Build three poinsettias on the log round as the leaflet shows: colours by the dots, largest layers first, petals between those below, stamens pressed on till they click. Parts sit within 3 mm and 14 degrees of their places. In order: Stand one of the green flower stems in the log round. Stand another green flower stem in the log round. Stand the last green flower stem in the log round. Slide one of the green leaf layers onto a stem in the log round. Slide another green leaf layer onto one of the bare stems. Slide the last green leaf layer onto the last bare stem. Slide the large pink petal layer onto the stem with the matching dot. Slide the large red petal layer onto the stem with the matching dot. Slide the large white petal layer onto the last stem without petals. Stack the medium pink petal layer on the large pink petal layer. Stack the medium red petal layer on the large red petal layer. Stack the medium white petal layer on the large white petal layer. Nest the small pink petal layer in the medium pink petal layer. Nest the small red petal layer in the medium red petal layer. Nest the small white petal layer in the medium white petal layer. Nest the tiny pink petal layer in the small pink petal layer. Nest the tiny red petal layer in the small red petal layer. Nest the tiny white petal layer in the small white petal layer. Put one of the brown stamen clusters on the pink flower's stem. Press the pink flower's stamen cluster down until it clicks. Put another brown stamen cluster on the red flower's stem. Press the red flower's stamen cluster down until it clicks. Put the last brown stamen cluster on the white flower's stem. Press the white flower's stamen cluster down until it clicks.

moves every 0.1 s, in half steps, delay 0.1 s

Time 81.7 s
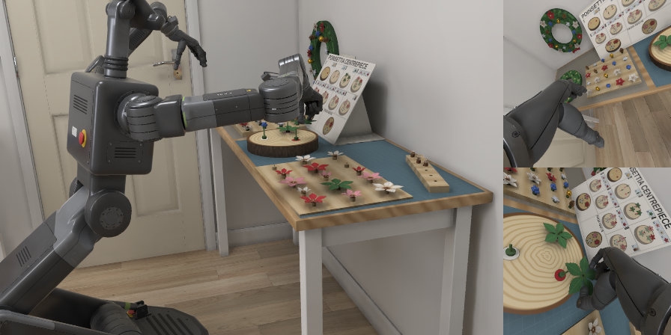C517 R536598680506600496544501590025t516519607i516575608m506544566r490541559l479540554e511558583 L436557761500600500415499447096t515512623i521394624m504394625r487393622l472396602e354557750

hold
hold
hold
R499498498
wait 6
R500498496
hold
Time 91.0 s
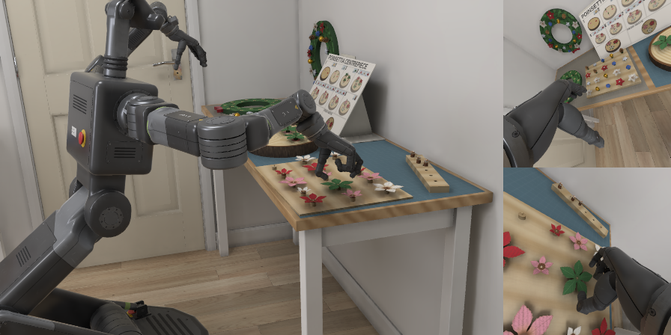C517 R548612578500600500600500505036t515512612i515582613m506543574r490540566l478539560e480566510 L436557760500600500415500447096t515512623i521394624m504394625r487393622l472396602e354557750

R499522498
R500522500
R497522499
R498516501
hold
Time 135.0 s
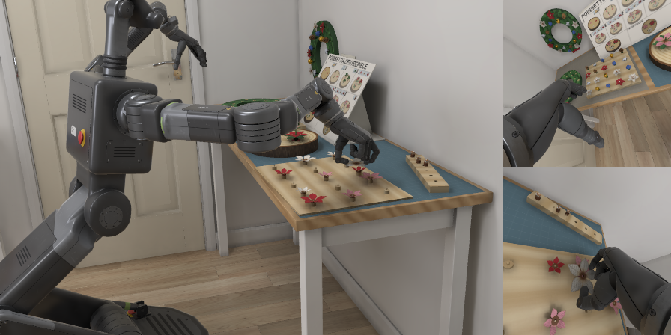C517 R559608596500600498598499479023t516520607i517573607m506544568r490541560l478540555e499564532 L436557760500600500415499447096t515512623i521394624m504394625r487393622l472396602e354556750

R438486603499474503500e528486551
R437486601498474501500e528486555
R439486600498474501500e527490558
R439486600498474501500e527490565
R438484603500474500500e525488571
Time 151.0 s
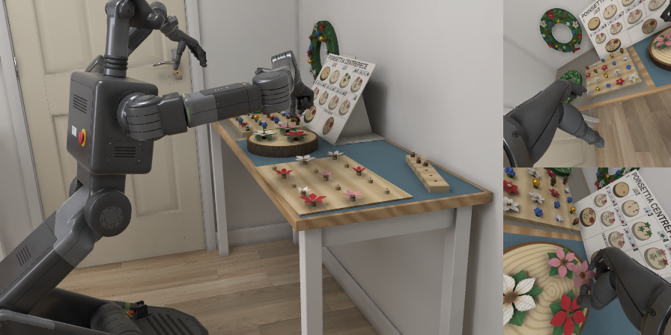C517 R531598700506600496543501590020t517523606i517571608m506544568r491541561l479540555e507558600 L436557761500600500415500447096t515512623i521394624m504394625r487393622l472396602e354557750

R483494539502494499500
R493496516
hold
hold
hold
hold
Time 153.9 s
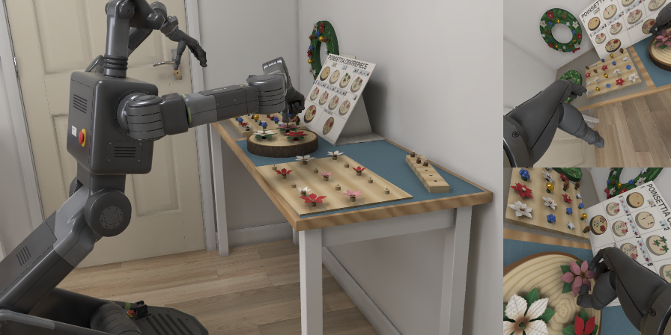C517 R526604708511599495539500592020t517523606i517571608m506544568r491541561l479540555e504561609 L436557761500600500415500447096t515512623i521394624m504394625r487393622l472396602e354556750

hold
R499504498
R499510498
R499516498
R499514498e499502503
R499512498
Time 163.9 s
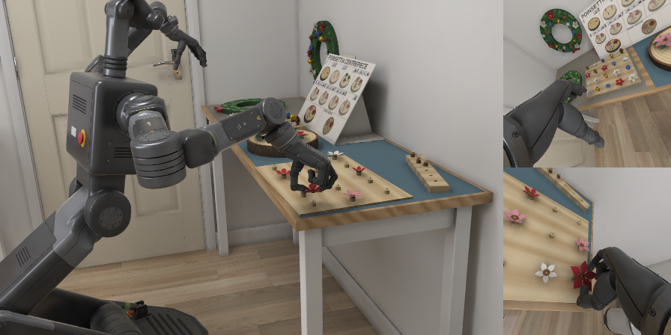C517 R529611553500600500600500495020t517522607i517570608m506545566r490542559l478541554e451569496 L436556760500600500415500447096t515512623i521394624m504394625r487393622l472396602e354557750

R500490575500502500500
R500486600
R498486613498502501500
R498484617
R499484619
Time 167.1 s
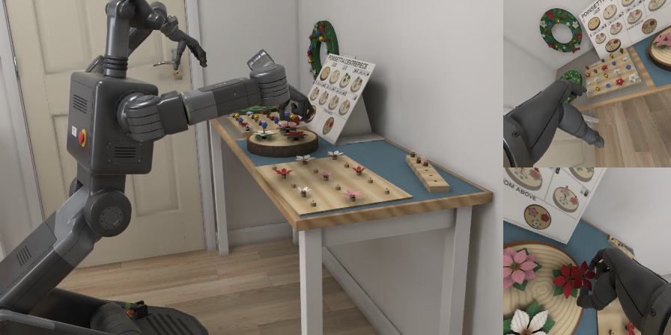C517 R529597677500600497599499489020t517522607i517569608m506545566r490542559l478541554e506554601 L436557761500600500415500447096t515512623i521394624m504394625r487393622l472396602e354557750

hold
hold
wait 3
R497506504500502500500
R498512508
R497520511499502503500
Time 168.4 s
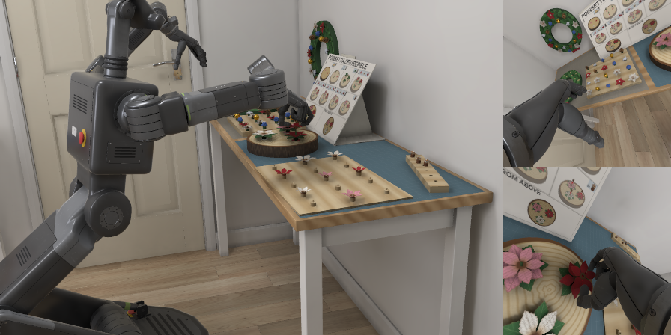C517 R528603679499600496599501488020t517522607i517569608m506545566r490542559l478541554e506557604 L436557761500600500415500447096t515512623i521394624m504394625r487393622l472396602e354557750

hold
hold
hold
R501504497
R501510497
R501516497
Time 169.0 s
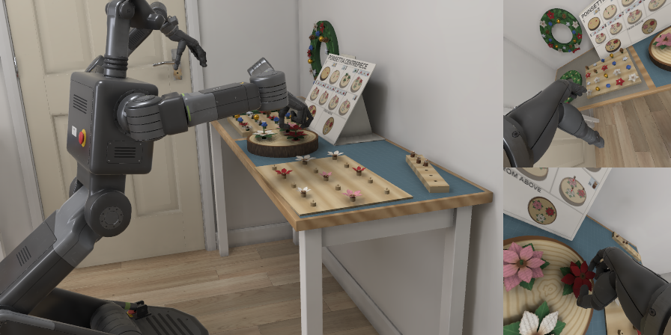C517 R528604679499600496599501488020t517522607i517569608m506545566r490542559l478541554e506558604 L436557760500600500415500447096t515512623i521394624m504394625r487393622l472396602e354557750

R499514498
R498512496
R498508496t500503499
Rt500501499i500498499m500499502r500500501l501500501
R499500498t499498500i500503500m500499505r501498503l500500502
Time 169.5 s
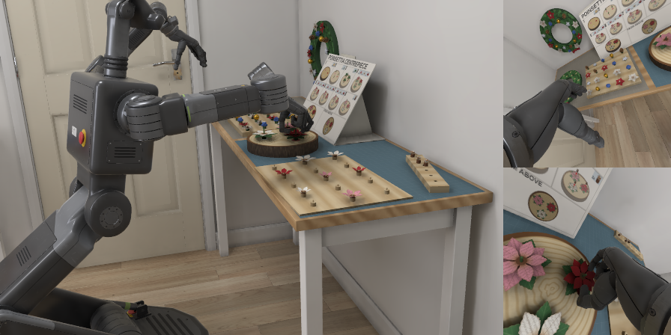C517 R528608679499600496599501488020t517522607i517570608m506544567r490542559l478541554e506560604 L436557760500600500415500447096t515512623i521394624m504394625r487393622l472396602e354557750

Rt499495500i499506500m500499507r501498504l501498504
Ri499507500m500500506r500498504
Ri499506500r500500502l501499503
Ri500502500r500500502l500500502
hold
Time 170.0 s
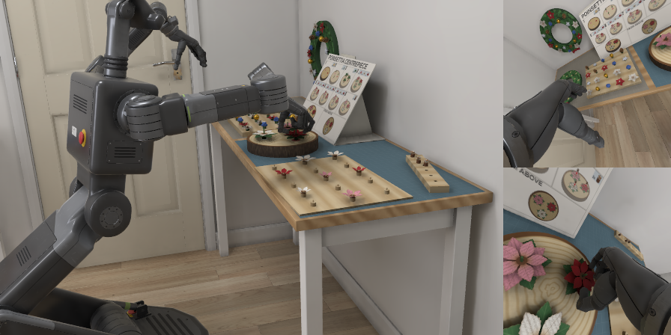C517 R528608679499600496599501488028t516517607i516577608m506544574r490540564l479539558e506560604 L436557761500600500415500447096t515512623i521394624m504394625r487393622l472396602e354557750

Rr500500502
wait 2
R499492498
R499484498
R500470496e498480501
R500464491500498500500
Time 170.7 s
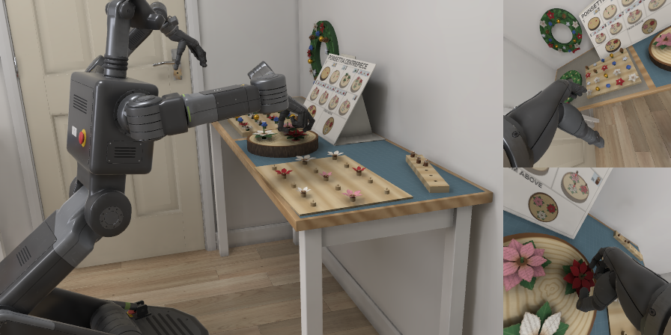C517 R528606679499600496599501488028t516517607i516577608m506544574r490540566l479539559e506559604 L436557761500600500415500447096t515512623i521394624m504394625r487393622l472396602e354557750

R503470480500492500500
R502484467500484500500
R506498453502476499500
R509504445503470501500
R508510441503466501500
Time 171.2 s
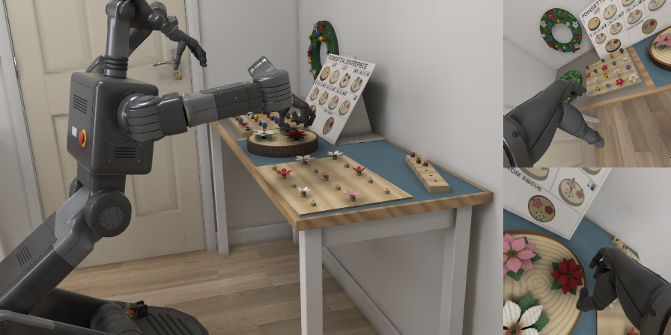C517 R529603672500600497600500502028t516517607i516577608m506544574r490540566l479539559e509557593 L436557760500600500415500447096t515512623i521394624m504394625r487393622l472396602e354557750

R508508441501464502500
R505510443501462502500e509506413
R506510444503460501500
R506512444503460501500
R507512442503460501500
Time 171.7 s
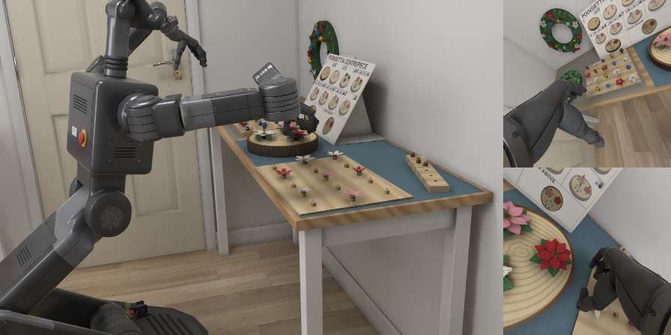C517 R531605658500600498594500534028t516517607i516577608m506544574r490540566l479539559e511559571 L436557760500600499415500447096t515512623i521394624m504394625r487393622l472396602e354557750

R507512442501462502500
R506514437503462501500
R507516439503462501500
R507518439502464499500
R507516446500470500500
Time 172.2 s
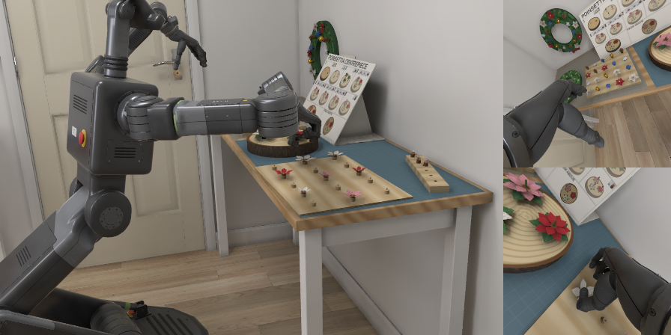C517 R533609644500600499579500561028t516517607i516577608m506544574r490540566l479539559e508564550 L436557760500600500415500447096t515512623i521394624m504394625r487393622l472396602e354557750

R506514453501476502500
R505508468501484502500e485500460
R504504477501490502500
hold
R500500496500498500500
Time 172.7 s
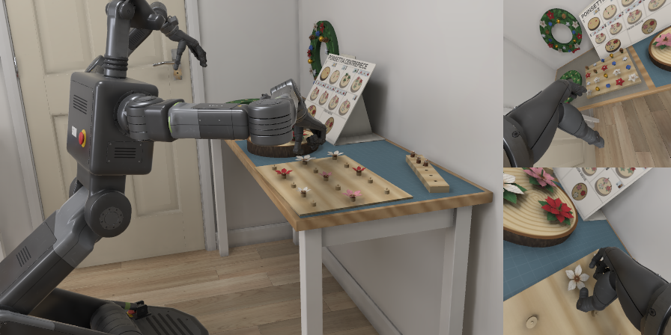C517 R534612637500600500570500571028t516517607i516577608m506544574r490540566l479539559e504564541 L436557760500600500415500447096t515512623i521394624m504394625r487393622l472396602e354557750

hold
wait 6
R499504498
R499512498
R497522499
R497524499
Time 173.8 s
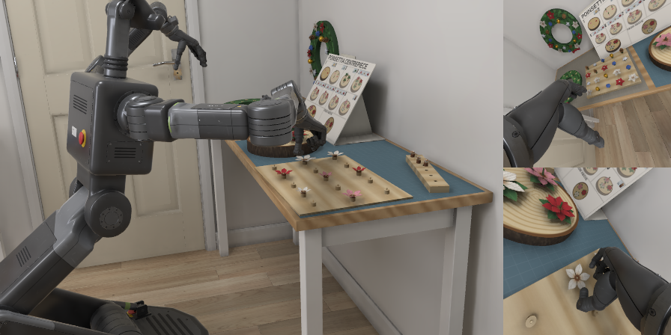C517 R534614637500600500570500571028t516517607i516577608m506544574r490540566l479539559e504565541 L436557760500600500415500447096t515512623i521394624m504394625r487393622l472396602e354557750

R497522499
R499516498
R499508498
hold
hold
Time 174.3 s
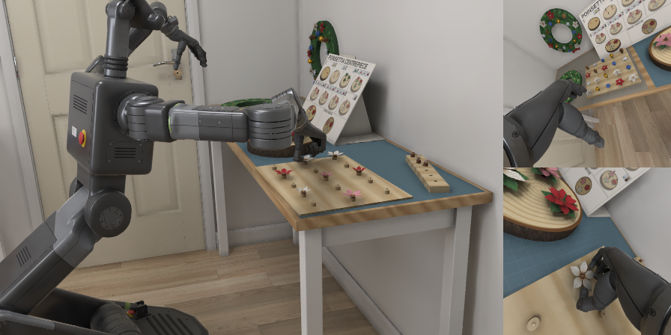C517 R534618637500600500570500572028t516517607i516577608m506544574r490540566l479539559e504567541 L436557760500600500415500447096t515512623i521394624m504394625r487393622l472396602e354557750

Rt501504500i500497500
Rt502509500i501491500
Rt501504499i500499499
Rt500502499i500498499m500500498r500501498l500501498
Rt499497499i500498499m500500499r500501500l500501500
Rt500499500i501495500m500500498r500501498l500500499
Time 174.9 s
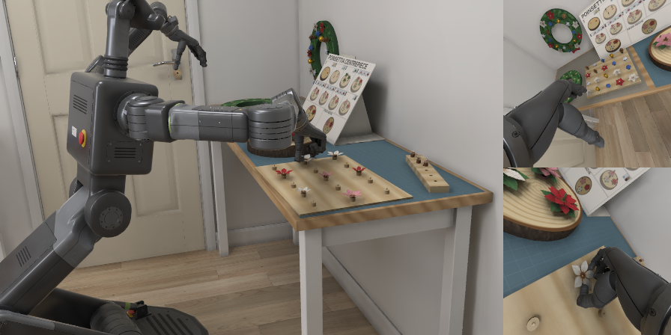C517 R534618637500600500570500571021t517522606i517573607m506544573r490540565l479539558e504567541 L436557760500600500415500447096t515512623i521394624m504394625r487393622l472396602e354557750

Rm500500497r499500498l500500498
Rr500500497
Rt500502499i500497499m500500497r500500497l500500498
R499494498r500501498l501500498
R499488498i500497499
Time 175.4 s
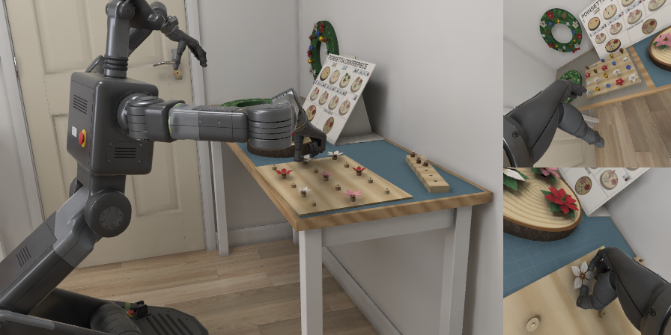C517 R534618637500600500570500571020t517521606i517570608m506544570r490541562l478540556e504567541 L436557760500600500415500447096t515512623i521394624m504394625r487393622l472396602e354557750

R499478498m500500499
R499474498r500500499
R499470498
R499472498
R499480498i501496499l500501500
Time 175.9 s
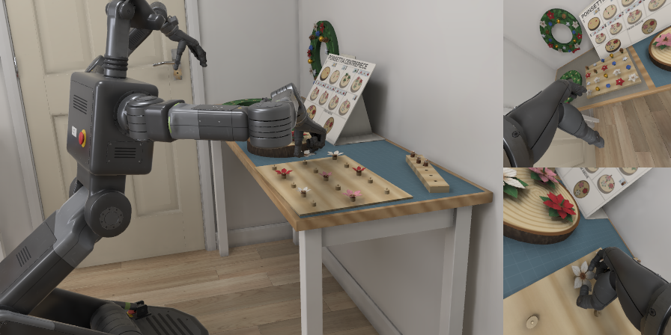C517 R534614637500600500570500571020t517522606i517570608m506544568r490541561l479540555e504566541 L436557760500600500415500447096t515512623i521394624m504394625r487393622l472396602e354557750

Rt500502499m500500499
hold
Rl500500499
hold
R496494505r500501499
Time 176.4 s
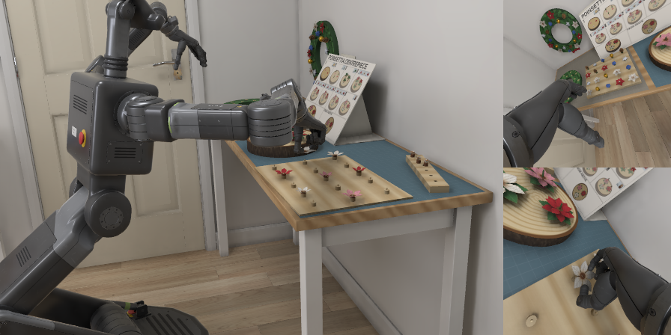C517 R534612637500600500570500571020t517522606i517570608m506544567r490541560l479540554e504565541 L436557760500600500415500447096t515512623i521394624m504394625r487393622l472396602e354557750

R492490514500498500500t500502499m500500499
R482480533499494498500
R468470554499490498500i500495498e517482548
R456464577500488496500e522478570
R448462592500484496500e524478585
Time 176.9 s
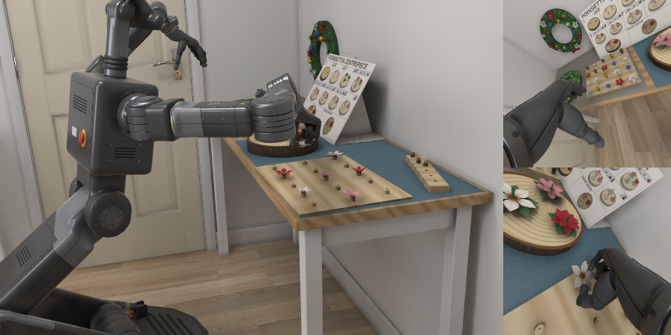C517 R529607647501600499566500575019t517522606i517570608m506544567r490542560l479540554e508562550 L436556760500600500415500447096t515512623i521394624m504394625r487393622l472396602e354557750

R446466601497480495500e523480595
R444468606497476495500e516478601
R441474605499474494500e510480602
R439478604499474494500e504484603
R443480600500478496500e499486601
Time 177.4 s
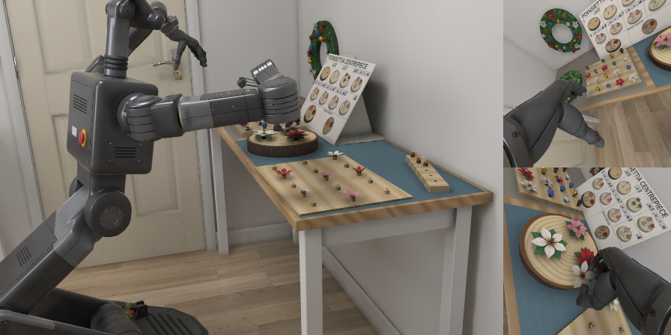C517 R517601670505600498552499585019t517522606i517570608m506544567r490542560l479540554e511558569 L436557761500600500415500447096t515512623i521394624m504394625r487393622l472396602e354557750

R449478594500482496500e492488598
R459482575501486497500e490488576
R471488550501490497500
R484492525
R493496508
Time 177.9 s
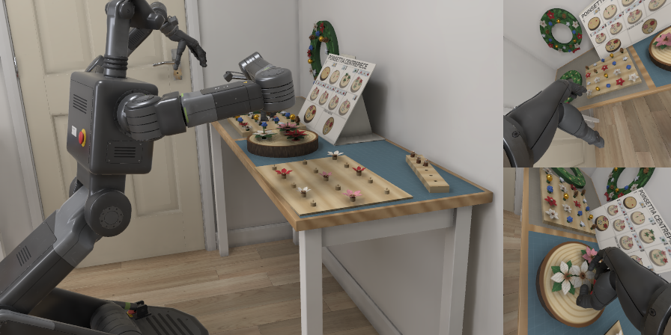C517 R507597689509600498541499591019t517522606i517570608m506544567r490542560l479540554e510555589 L436557761500600500415500447096t515512623i521394624m504394625r487393622l472396602e354557750

hold
hold
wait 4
R494506497500498500500
R490514499497498499500
R487520498497498499500
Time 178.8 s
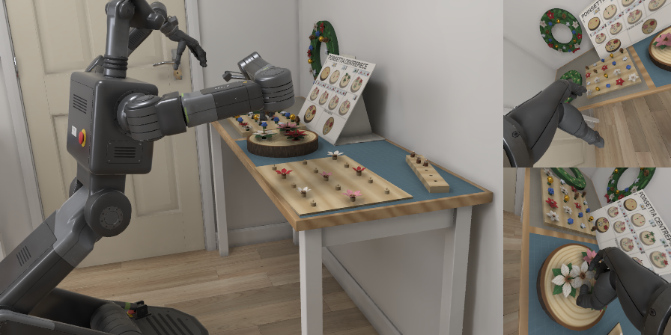C517 R506598690509600498540498592019t517522606i517570608m506544567r490542560l479540554e509555591 L436557760500600500415500447096t515512623i521394624m504394625r487393622l472396602e354557750

R488520500499498498500
R492518498
R496514497
R499510498
R501508497
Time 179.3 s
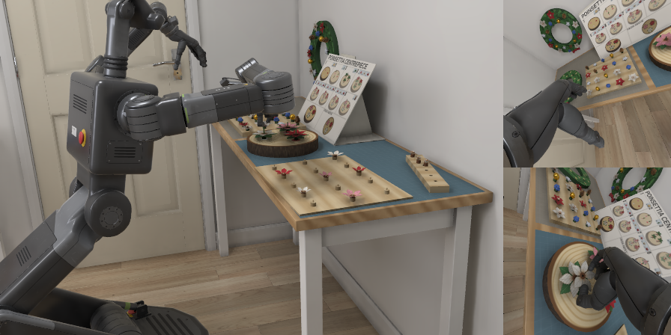C517 R505602690509600497539499592019t517522606i517570608m506544567r490542560l479540554e510557591 L436557761500600500415500447096t515512623i521394624m504394625r487393622l472396602e354557750

R499504498
hold
R499498498
hold
hold
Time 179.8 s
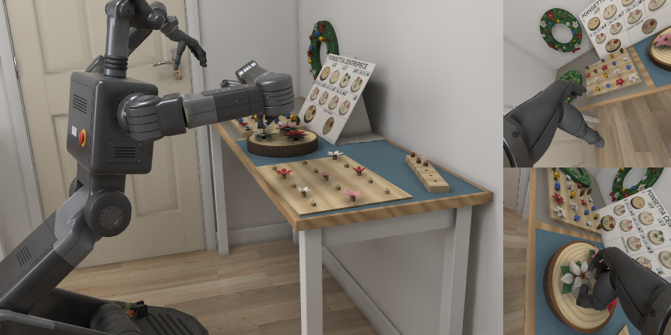C517 R505604690509600497539499592019t517522606i517570608m506544567r490542560l479540554e510558591 L436557761500600500415500447096t515512623i521394624m504394625r487393622l472396602e354557750

R499504498
R499510498
R498516496
R500516496
R501512497
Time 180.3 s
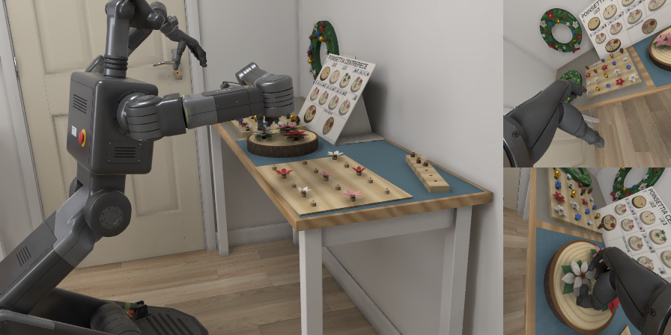C517 R504606690509600497539499592019t517522606i517570608m506544567r490542560l479540554e510559591 L436557761500600500415500447096t515512623i521394624m504394625r487393622l472396602e354557750

R501508497
R499504498t499501500i500498499m500500502r500499501l500500501
Rt499497500i500503499m500500505r500498503l501499503
Rt498495501i499506500m500500506r500500504l501498503
Ri499507500m500500506r500500504l501498503
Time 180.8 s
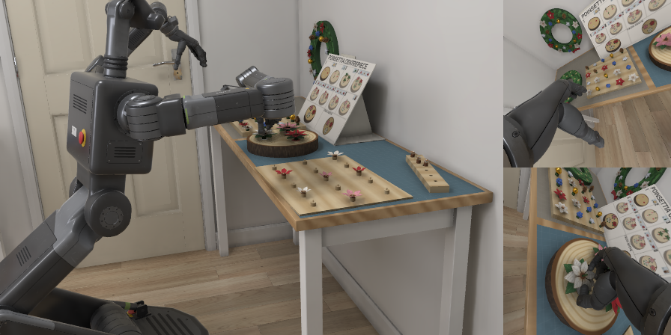C517 R505608690509600497539499592021t517521607i517571607m506543570r490540562l479540556e510560591 L436557761500600500415500447096t515512623i521394624m504394625r487393622l472396602e354557750

Rt499497500l500500502
Rt500499499r499500502l500500502
Rr500500502
Rr500499501l500500501
Rr500499501
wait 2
R501492497
R500482496i500499500
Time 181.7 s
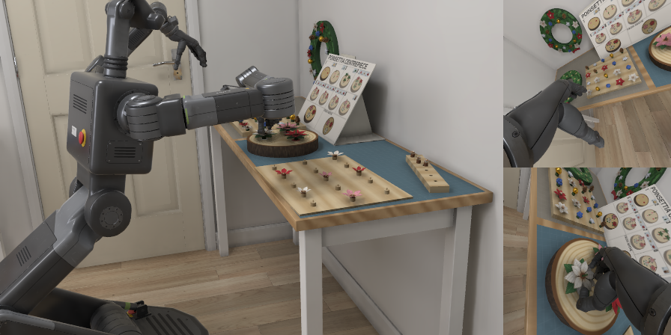C517 R505608690509600497539499592028t516517606i516577608m506544575r490540566l479539559e510560591 L436557761500600500415500447096t515512623i521394624m504394625r487393622l472396602e354557750

R501468493
R503460485
R515470457500504500500e505482463
R527488428500510500500t500503500i500498500e509490433
R538502399501516502500t500502500i500497499m500500499e509502408
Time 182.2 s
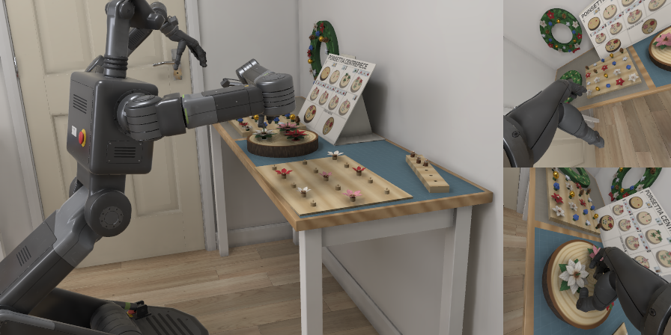C517 R506602687510600497540499592027t516517606i516576608m506544575r490540566l479539559e510557588 L436557761500600499415500447096t515512623i521394624m504394625r487393622l472396602e354557750

R543506387501518502500i500498500m500500499e505510397
R543506383501520502500t500501500i500498500e498510389
R543508383501522502500t501504499i501496499m500500498r500500498l500501498e491512393
R544506385502522504500t501500500i500501500m500500501r500501500l500501500e483508391
R546508384502524504500i500502500m500500501r500500501
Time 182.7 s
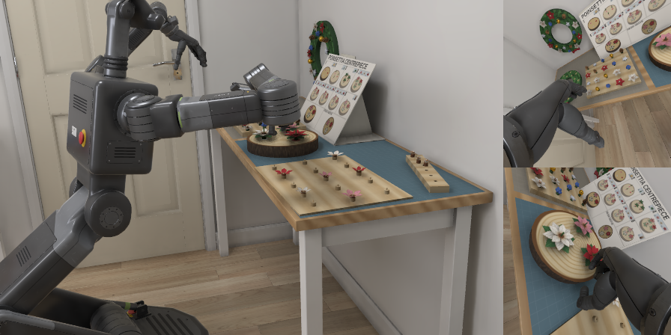C517 R516603659508600497555498584021t516521606i517571607m506544573r490540565l479539558e510559558 L436557760500600500415500447096t515512623i521394624m504394625r487393622l472396602e354557750

R545508382501524502500r500500501
R543508383501524502500
R543508383501524502500
R544508385502524504500
R544508385501526502500
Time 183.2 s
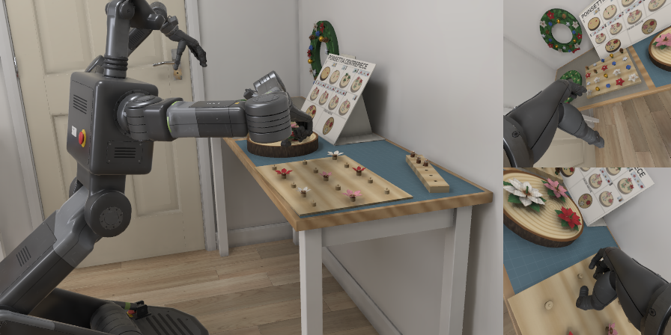C517 R527606631505600498570498571024t517520606i517574607m506544574r490540566l478540559e500563533 L436557760500600500415500447096t515512623i521394624m504394625r487393622l472396602e354557750

R544508385501526502500
R545508382501526502500
R545506382502524504500
R543506383502524504500
R544508385501524502500
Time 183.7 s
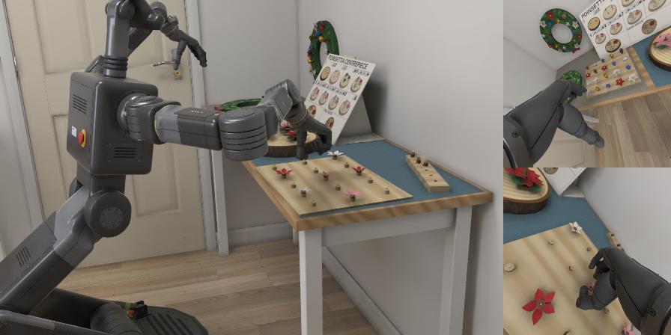C517 R537608603503600499584499555024t517520606i517574607m506544574r490540566l478540559e485566515 L436557760500600500415500447096t515512623i521394624m504394625r487393622l472396602e354557750

R544508385501524502500
R544508385501522502500
R543506383501522502500
R544506385501520502500
R540506394501518502500
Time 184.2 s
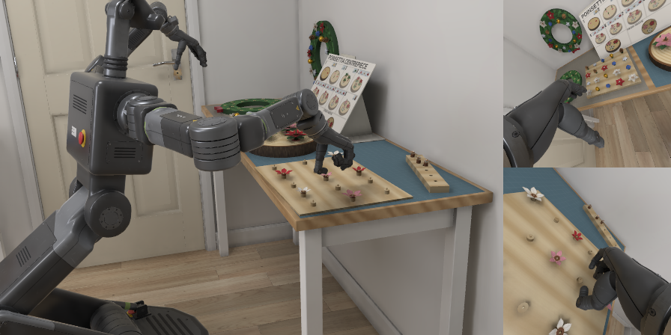C517 R547610578501600499592499540024t517520606i517574607m506544574r490540566l478540559e475566507 L436557760500600500415500447096t515512623i521394624m504394625r487393622l472396602e354557750

R535506406500516500500e472506481
R525504429500510500500e482506487
R516502455500506500500e491506491
R508496477
hold
